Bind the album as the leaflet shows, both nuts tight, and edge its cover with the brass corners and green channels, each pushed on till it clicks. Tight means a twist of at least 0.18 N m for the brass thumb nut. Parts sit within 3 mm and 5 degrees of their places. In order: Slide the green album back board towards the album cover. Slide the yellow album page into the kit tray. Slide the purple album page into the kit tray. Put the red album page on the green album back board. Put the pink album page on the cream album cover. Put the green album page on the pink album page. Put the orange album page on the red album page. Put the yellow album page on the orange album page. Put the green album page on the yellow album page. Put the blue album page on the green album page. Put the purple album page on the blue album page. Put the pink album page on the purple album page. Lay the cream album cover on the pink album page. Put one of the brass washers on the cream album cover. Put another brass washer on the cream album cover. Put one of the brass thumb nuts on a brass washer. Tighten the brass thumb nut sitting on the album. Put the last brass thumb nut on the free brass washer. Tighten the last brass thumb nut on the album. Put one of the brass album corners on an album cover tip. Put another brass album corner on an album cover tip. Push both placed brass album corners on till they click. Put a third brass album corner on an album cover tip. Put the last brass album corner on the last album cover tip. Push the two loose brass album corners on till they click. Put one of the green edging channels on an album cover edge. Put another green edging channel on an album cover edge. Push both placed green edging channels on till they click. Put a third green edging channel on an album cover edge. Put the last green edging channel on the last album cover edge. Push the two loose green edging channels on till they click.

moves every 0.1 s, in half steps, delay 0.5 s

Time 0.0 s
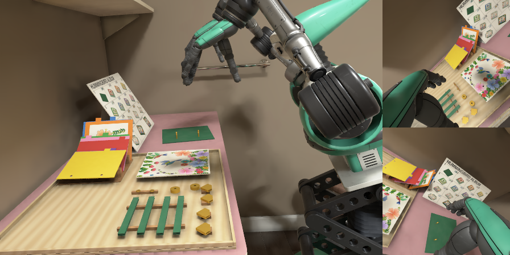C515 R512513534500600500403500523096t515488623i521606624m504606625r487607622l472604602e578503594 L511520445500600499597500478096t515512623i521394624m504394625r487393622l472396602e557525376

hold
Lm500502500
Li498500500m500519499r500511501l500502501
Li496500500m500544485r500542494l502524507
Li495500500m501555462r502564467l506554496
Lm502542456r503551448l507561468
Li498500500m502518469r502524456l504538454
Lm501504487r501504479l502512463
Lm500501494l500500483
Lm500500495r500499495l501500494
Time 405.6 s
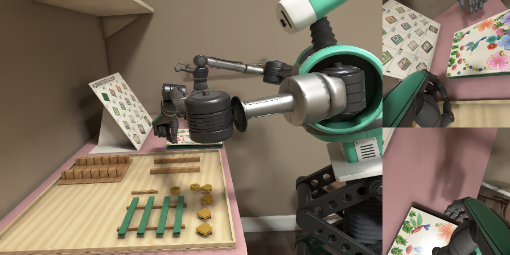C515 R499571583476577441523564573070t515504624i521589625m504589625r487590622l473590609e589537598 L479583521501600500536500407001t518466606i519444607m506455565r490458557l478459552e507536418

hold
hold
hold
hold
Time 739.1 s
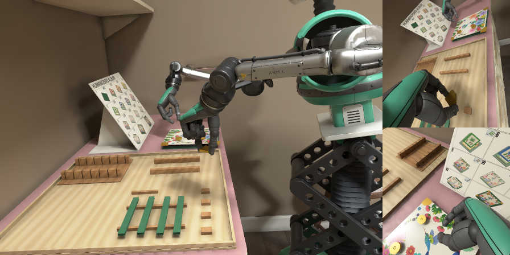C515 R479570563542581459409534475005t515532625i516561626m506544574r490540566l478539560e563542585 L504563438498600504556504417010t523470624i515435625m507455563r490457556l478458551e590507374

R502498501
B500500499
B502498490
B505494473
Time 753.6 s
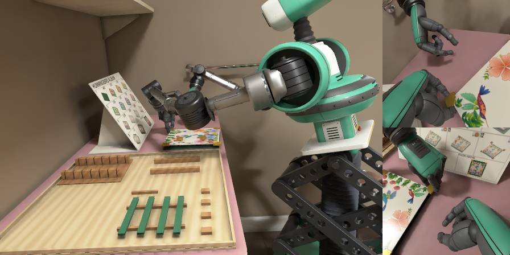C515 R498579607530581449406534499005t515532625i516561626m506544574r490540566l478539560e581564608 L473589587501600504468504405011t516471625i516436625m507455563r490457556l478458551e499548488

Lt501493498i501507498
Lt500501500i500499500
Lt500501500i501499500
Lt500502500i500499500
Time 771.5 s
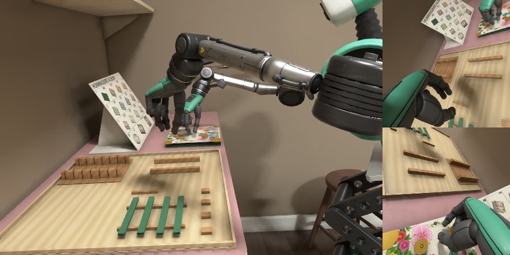C515 R496579544500600500425500434004t515533624i516561626m507543574r490541566l479539560e593548550 L480550438493600501571505430023t515472625i524434625m506434626r490459566l479461560e556518357

L454556439501462498500
L455558436501462498500
L457560436503462499500
L457560436503462499500
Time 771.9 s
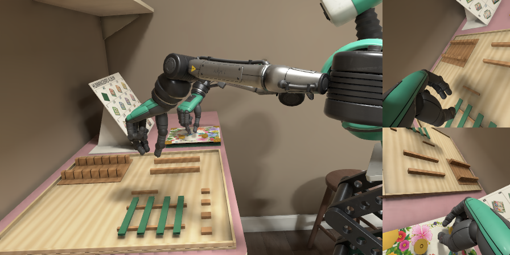C515 R496579544500600500425500434004t515533624i516561626m507543574r490541566l479539560e593548550 L471559427494600501586505449023t515472625i524434625m506434626r490459566l479461560e558516356

L462556442500466500500
L476536463500478500500
L492512487
hold
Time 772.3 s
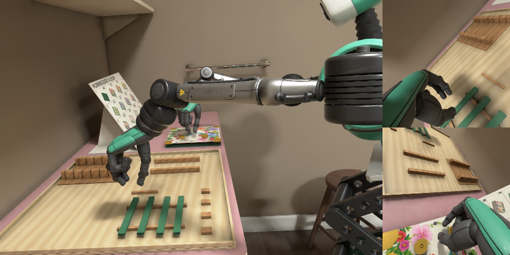C515 R496579544500600500425500434004t515533624i516561626m507543574r490541566l479539560e593548550 L460574411496600501598504478023t515472625i524434625m506434626r490459566l479461560e556517357

hold
hold
L514508521
L525518539498498499500
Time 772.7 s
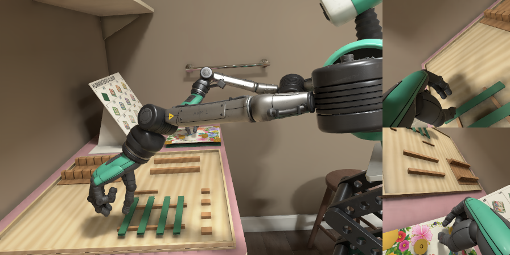C515 R496579544500600500425500434004t515533624i516561626m507543574r490541566l479539560e593548550 L454582403497600501600503495023t515472625i524434625m506434626r490459566l479461560e554519358

L524524537
L514526523500498500500
L507524511
L503520505
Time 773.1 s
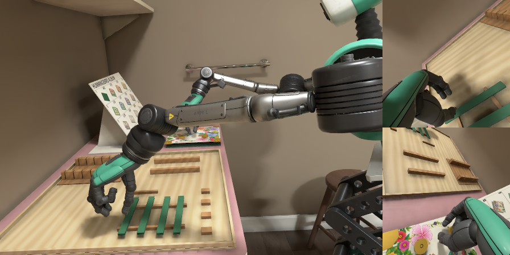C515 R496579544500600500425500434004t515533624i516561626m507543574r490541566l479539560e593548550 L456582405496600501600504495023t515472625i524434625m506434626r490459566l479461560e554519358

L499514502
L500510500
hold
hold
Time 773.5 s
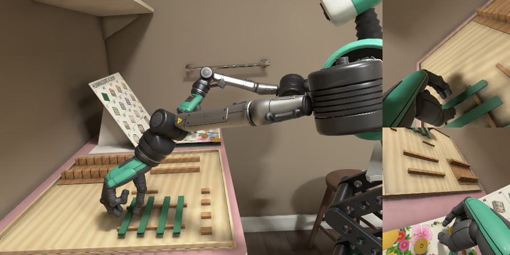C515 R496579544500600500425500434004t515533624i516561626m507543574r490541566l479539560e593548550 L459588410497600500600503496023t515472625i524434625m506434626r490459566l479461560e553520358

hold
L500498500
L498496499
L498496499499502502500
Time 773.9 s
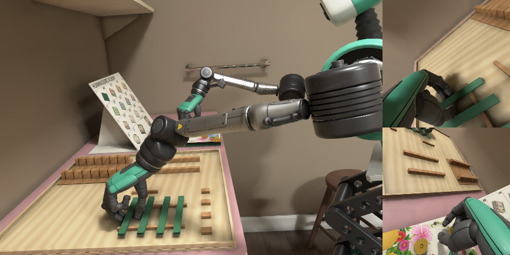C515 R496579544500600500425500434004t515533624i516561626m507543574r490541566l479539560e593548550 L459590410497600500600503496023t515472625i524434625m506434626r490459566l479461560e552521359

hold
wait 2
Lt500494500i500503501m500505500
hold
Lt500494499i500504500m500506499
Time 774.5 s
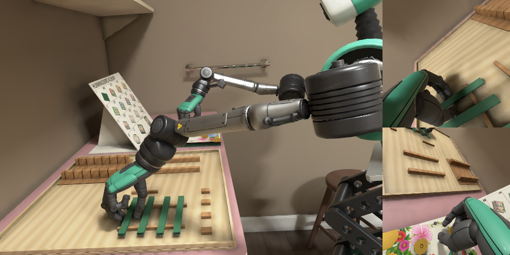C515 R496579544500600500425500434004t515533624i516561626m507543574r490541566l479539560e593548550 L459589410496600500600504495023t515472625i524434625m506434626r490459566l479461560e552521358

Lt500494500i500507500m500506500
Lt500495500m500505500
Lt500501500i500504500m500499500
Lt501491497i499504498m500504498r500500499l500500499
Lt502482493i498507497m499507496r500500497l500500497
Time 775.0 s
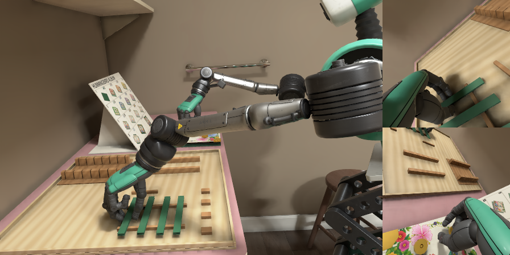C515 R496579544500600500425500434004t515533624i516561626m507543574r490541566l479539560e593548550 L459589410496600500600504495015t515467625i524436626m506438626r490459566l479461560e552521358

Lt503475490i498509496m499511495
Li498510496r500500497
Lt502478491i499512495m500512494r500500497l501499498
Ll501499498
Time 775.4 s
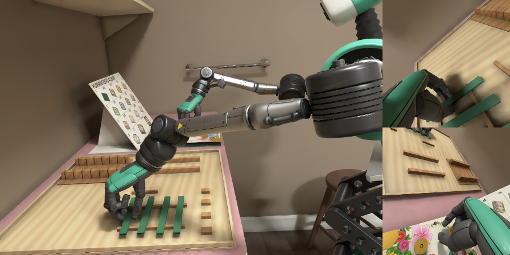C515 R496579544500600500425500434004t515533624i516561626m507543574r490541566l479539560e593548550 L459589410496600500600504495011t515467625i524441626m506440626r490459566l479461559e552520358

Li498512496r500500497l501499498
Li498510496l500500498
Lr500499497l500500498
L502484501
